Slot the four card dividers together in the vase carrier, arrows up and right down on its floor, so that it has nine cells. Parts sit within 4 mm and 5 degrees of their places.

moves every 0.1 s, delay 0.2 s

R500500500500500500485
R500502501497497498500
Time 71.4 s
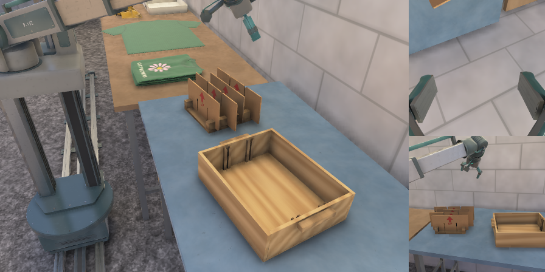C535 R530561483541575553469457585096e484525462

R500504503492491495460
R500508507484483491461
R500512510477474487460
R499515512471468484467
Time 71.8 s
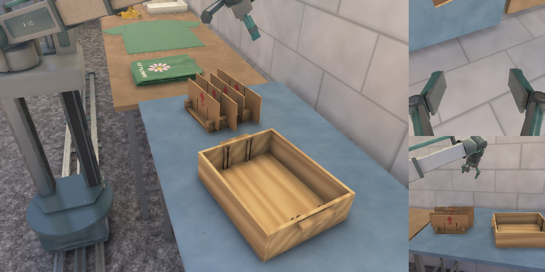C535 R530561483540576551463462585070e484525463

R499517512468463483500
R499518513467461484500
R499518513467459486500
R500517514468458488500
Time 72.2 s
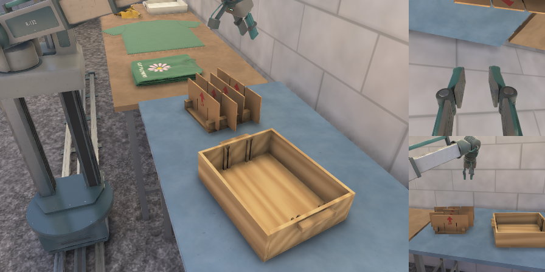C535 R529567487538584539429499571030e485526471

R500517513468457489500
R499517513468456491500
R499517513468456493500
R499516513469455495500
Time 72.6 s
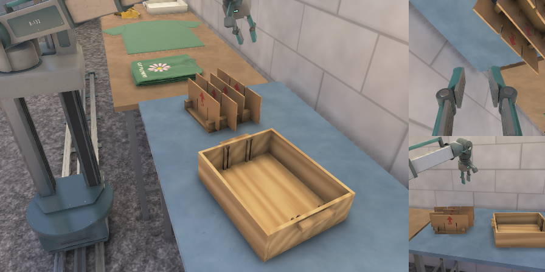C535 R529573492535591523407530523030e486527483

R500516513469455496500
R499516512470454498500
R499516513470454500500
R499516512470454502500
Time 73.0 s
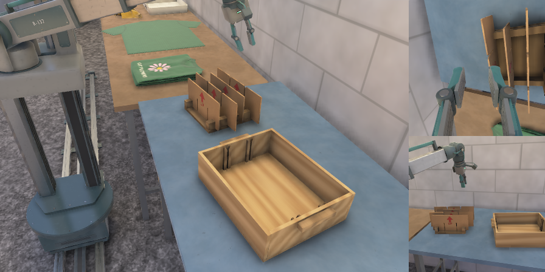C535 R529578496533594506413533462030e487531495

R500516513470454504500
R500516512470455506500
R500516513471455508500
R499516513471455509500
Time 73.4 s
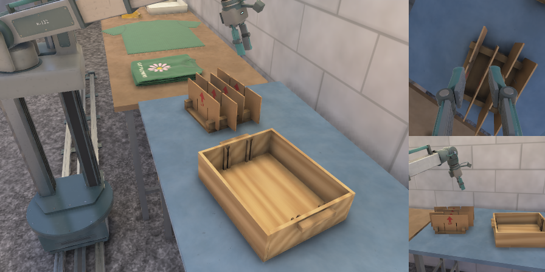C535 R529584500531594490447509415030e487535507

R499516513471455511500
R499516513471455512500
R500515512471456514500
R500514512471456516500
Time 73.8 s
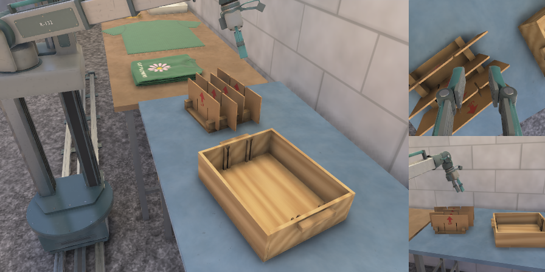C535 R529589505530592474498473404030e487541519

R500515512471457517500
R500515513471457519500
R500515512471458521500
R499515513471459522500
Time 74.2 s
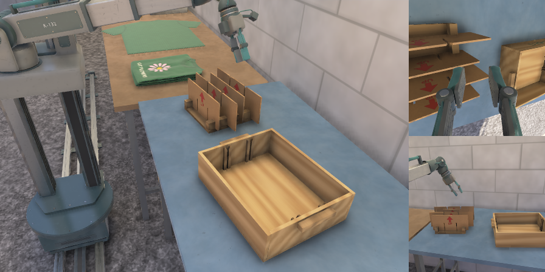C535 R529594509531586460550449430030e486549530

R500515512471460523500
R500514513471461524500
R500514512470462526500
R500514512471464526500
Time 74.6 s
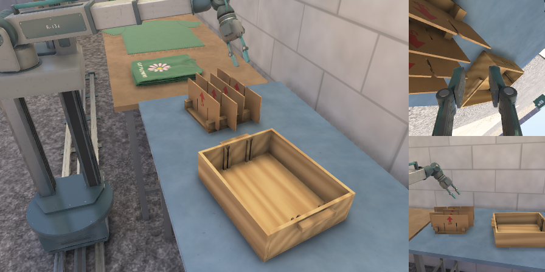C535 R529600513533578447586452482030e485557540

R499514511472466526500
R500511510476471522500
R500509508481478518500
R500506505488486511500
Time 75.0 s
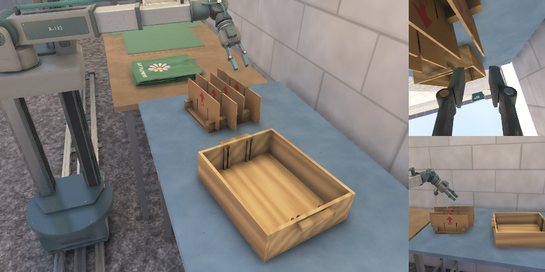C535 R529604517535568436593482532030e484566549

R500503503494493506500
hold
R500500500
hold
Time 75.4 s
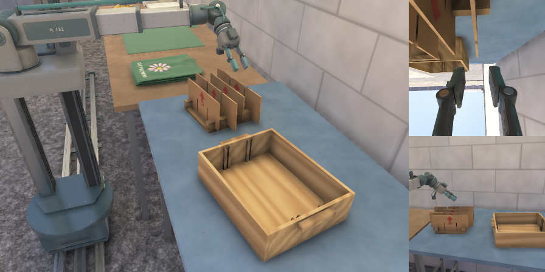C535 R529606519537564432587500548030e483571553

hold
R500511500
R500522500
R500536500
R500542500
R499540500
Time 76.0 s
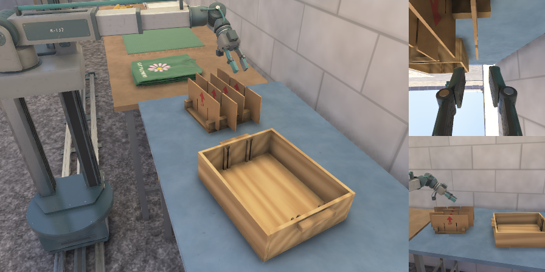C535 R529609519537564432587500548030e483573553

R500532500500500500470
R500520500
R500510500
hold
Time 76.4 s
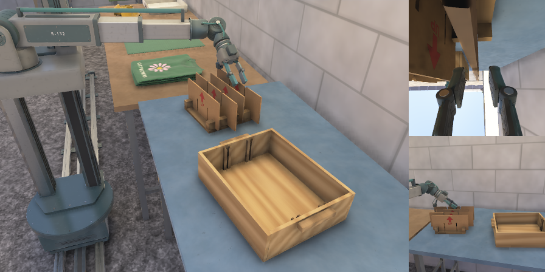C535 R529622519537564432587500548030e483585553

R500502500
hold
hold
hold
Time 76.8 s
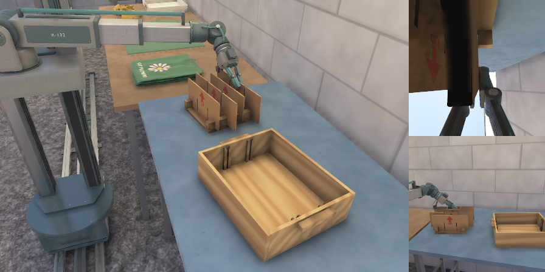C535 R529625519537564432587500548003e483587553

hold
R500491500
R500480500
R500462500
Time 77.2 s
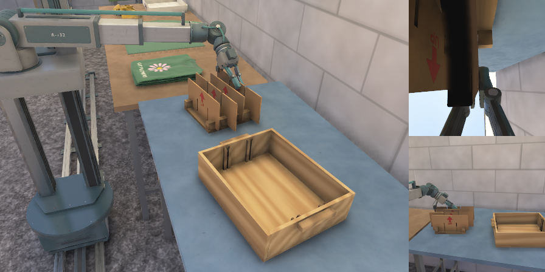C535 R529625519537564432588500548003e483587553

R499449500
R500440500
R500436498
R502438490
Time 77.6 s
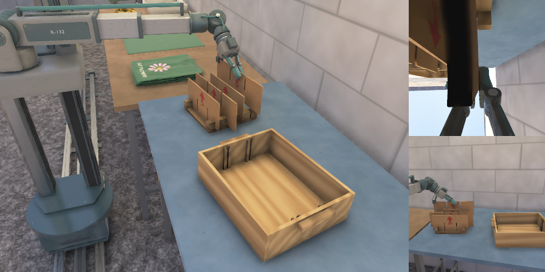C535 R529612519537564433587500549003e483578553

R504444479
R507462463
R510481449
R511496438
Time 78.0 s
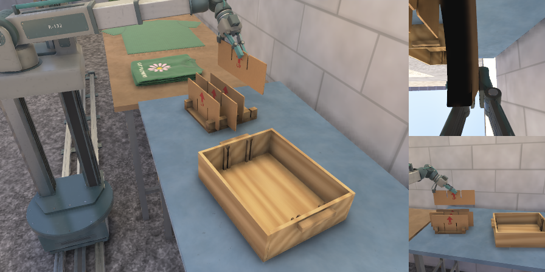C535 R529592515537564433587500549003e483560551

R512502435
R512504435
R512505435
R512505435
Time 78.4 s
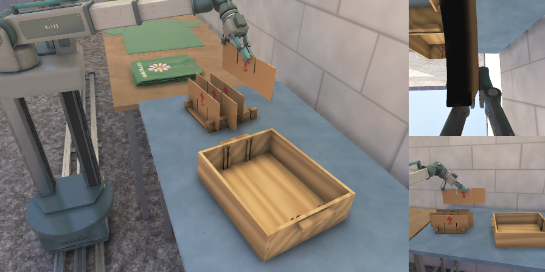C535 R533589494537564433588500548003e487556535

R511505435
R511504435
R511504435500501499500
R512504435
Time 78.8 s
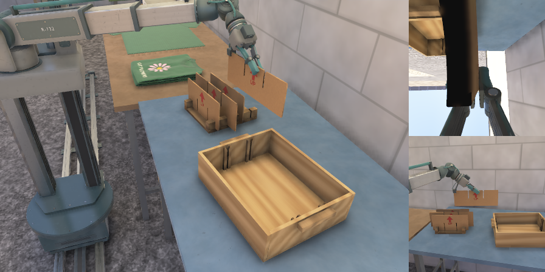C535 R537591472537564432587500548003e491557515

R512505434
R512505435
R512505435
R512505435
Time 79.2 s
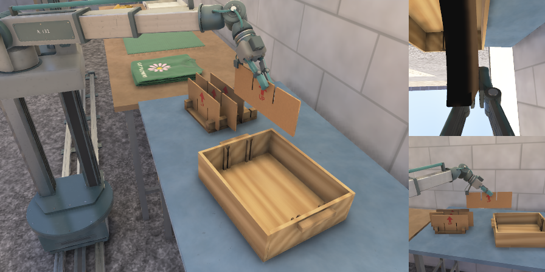C535 R541593450537564432588500548003e495559496

R512505435
R511505435
R511505435
R511507438
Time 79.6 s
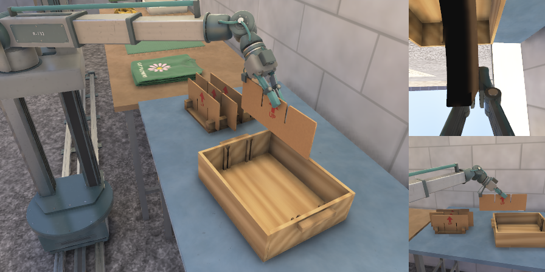C535 R545594428537564432588500548003e500560476

R510510445
R507515462
R503518480
R501514493
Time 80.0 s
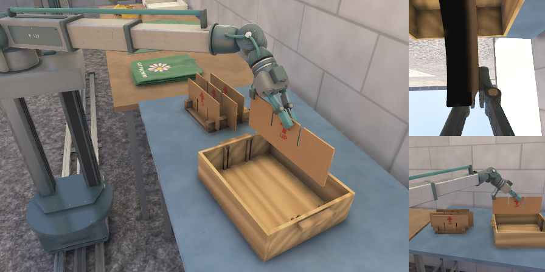C535 R549597407537564432588500548003e504562457

R500508499
hold
hold
hold
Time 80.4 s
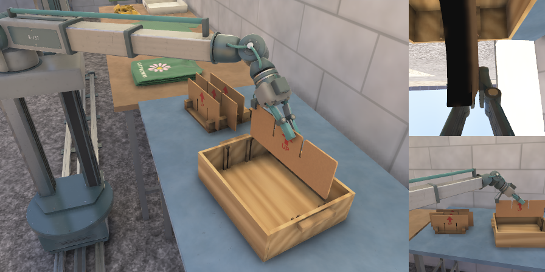C535 R549602404537563432588500548003e505567452

R500506500
R500512500
R500518500
R500521500
R500526500
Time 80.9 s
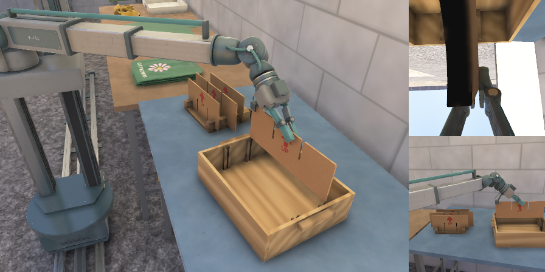C535 R549604404537563432588500548003e505568452

R500532500
R500537500
R500540500
R500536501
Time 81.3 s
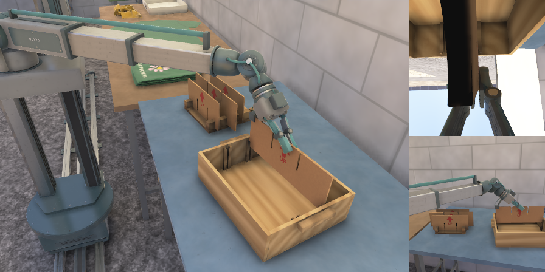C535 R549613404537563432588500548003e505576452

R500529500
R500519500
R500510500500500500512
hold
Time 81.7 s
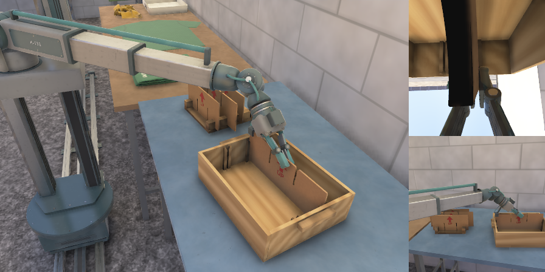C535 R549625404537563432588500548003e505587452

R500500500
hold
R500499500
hold
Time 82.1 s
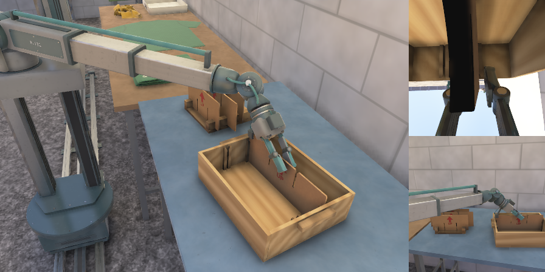C535 R549626404537563432588500548018e505589452

hold
hold
hold
R500489500500500500503
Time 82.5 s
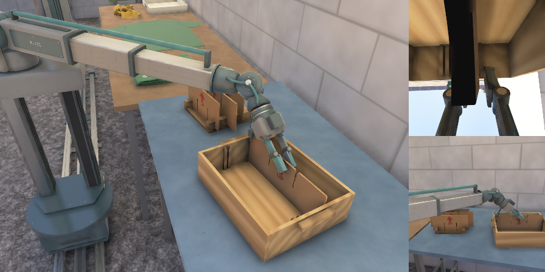C535 R549626404537563432588500548018e505589452

R500477501500500500509
R499459503
R497448508500500501511
R490451523501501501500
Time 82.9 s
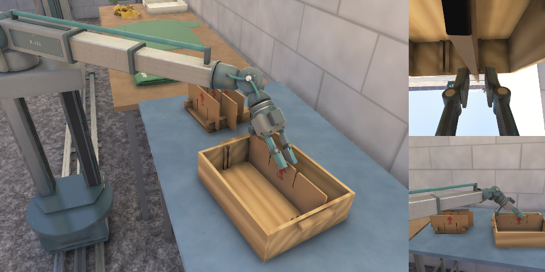C535 R549622404537563432588500548023e505586452

R483462540
R477479554
R474490560500501500500
R473498564501501500500
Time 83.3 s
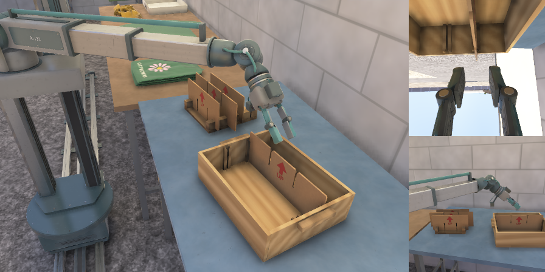C535 R546606413536564433588500547030e503572458

R473501564501502501500
R473501565
R473501565
R473501565
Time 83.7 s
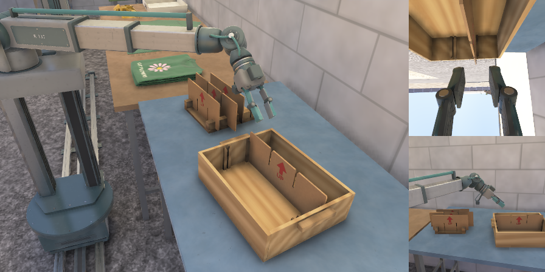C535 R537605434535565432589500546030e494569477

R473501564
R473501564
R473501564
R473501565501499500500
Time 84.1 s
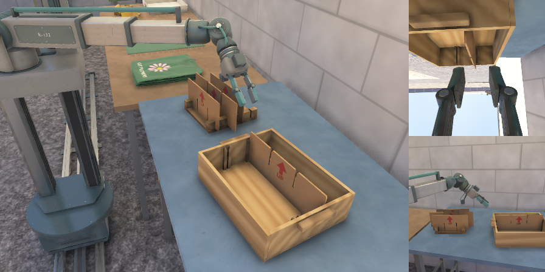C535 R527606457534565432589500545030e484570497

R473501565
R473501565500498500500
R473500564
R474501562499498500500
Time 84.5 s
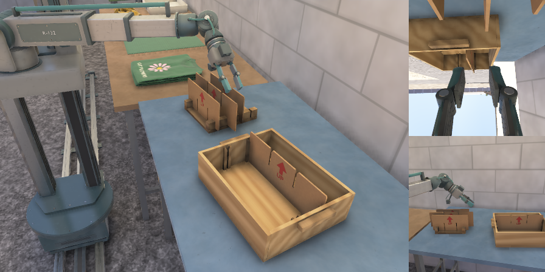C535 R518606479535565433589500546030e475570516

R476501558
R480501547500499500500
R486500535
R492500520
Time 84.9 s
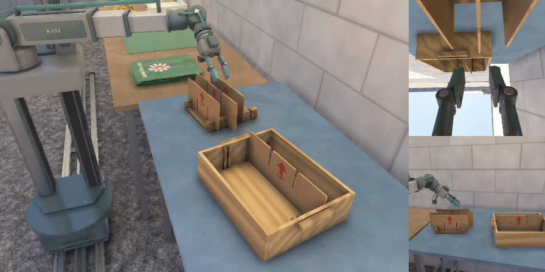C535 R510606500537565433588500548030e465570535

hold
hold
hold
R500511500
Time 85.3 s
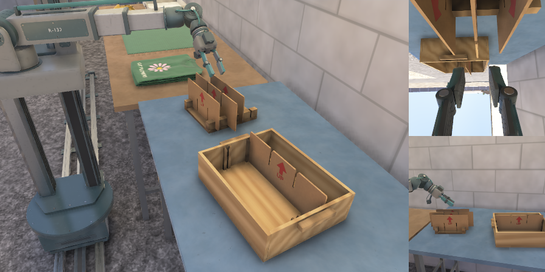C535 R507606507537565433588500548030e461570542

R500523500
R500536500
R500543500
R500539500
R500532500500500500470
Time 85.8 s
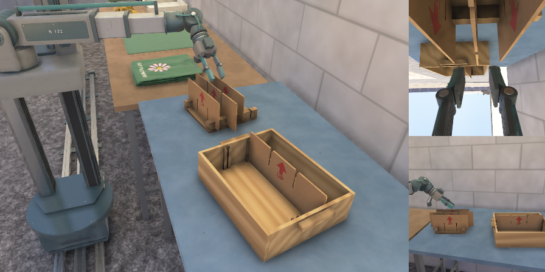C535 R507612507537565433588500548030e461576542

R499520500
R500511500
hold
hold
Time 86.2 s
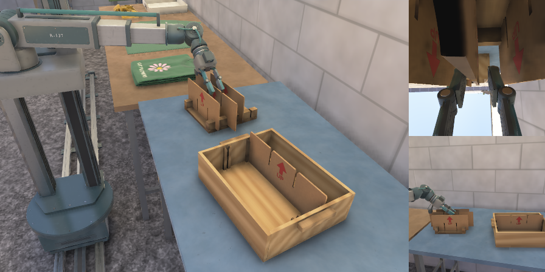C535 R507624507537565433588500548023e461585542

hold
hold
hold
R500491500
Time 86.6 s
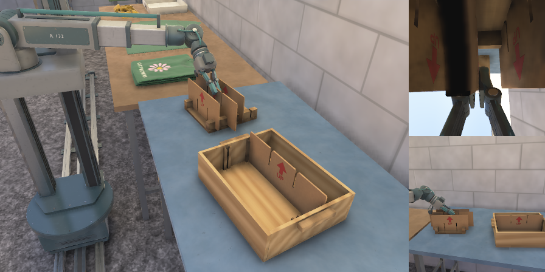C535 R507625507537565433588500548003e461586542

R500480500
R500463500
R499450500
R500440500
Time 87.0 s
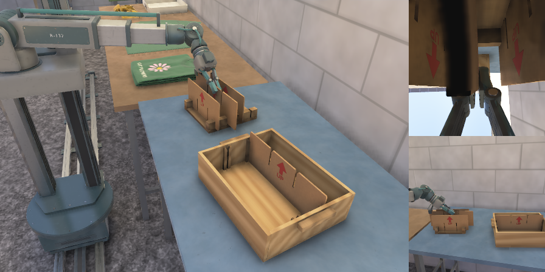C535 R507622507537565433588500548003e461584542

R500436498
R502438491
R504443481
R508460465
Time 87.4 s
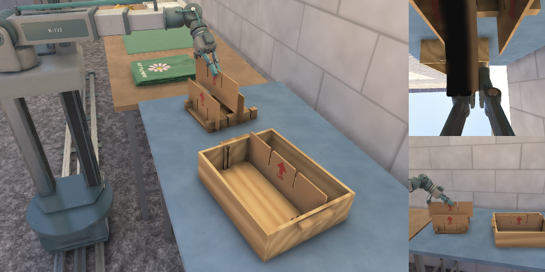C535 R507604507537565433588500548003e461568542

R511477450
R514492440
R514498437
R514501436
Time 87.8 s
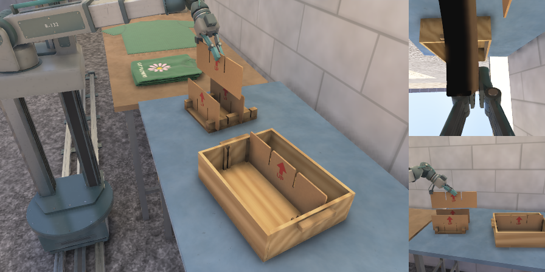C535 R509588497536565433588500548003e463555534

R514502436
R514502436
R515501436
R514501436
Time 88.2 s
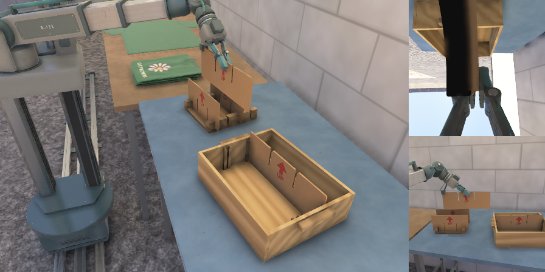C535 R514588475536565433588500548003e468555515

R514501436
R514502436
R514502436
R514502436
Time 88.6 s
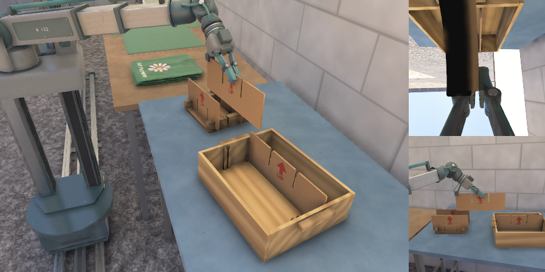C535 R519589453536565433588500548003e474555496

R514502436
R514501436
R514501436
R515501436
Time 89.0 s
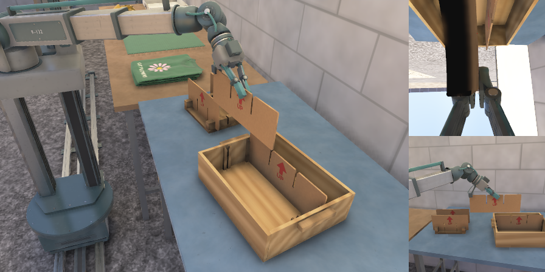C535 R523589431537565433588500548003e479556477

R514502437
R514505440
R512508446500501500500
R508513463
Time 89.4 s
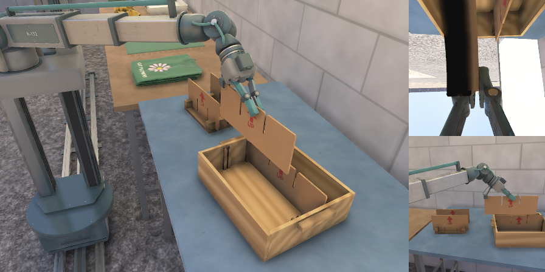C535 R528590410537565433588500548003e485556457

R504517480
R501514494
hold
hold
